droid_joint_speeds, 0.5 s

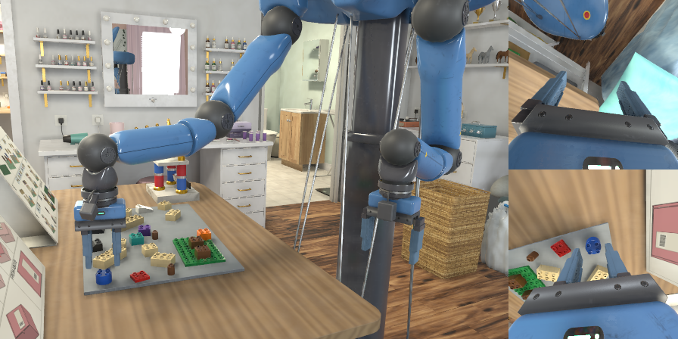R joints 0 41 47 0 -88 123, 662 -218 57, 0 0 -100, 84 -54 0, 43. L joints 1 -29 136 0 -107 -1, 250 219 78, 0 0 -100, 0 100 0, 94. Torso joints 713. Base. Camera 1091 535 424, -75 -62 -20, -64 77 3

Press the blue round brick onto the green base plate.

[0.00, 0.07, -0.30, 0.00, 0.23, 0.04, 0.96, 0.00, 0.00, 0.00, 0.00, 0.00, 0.00, 0.00, 0.000, 0.000, 0.000, 0.000]
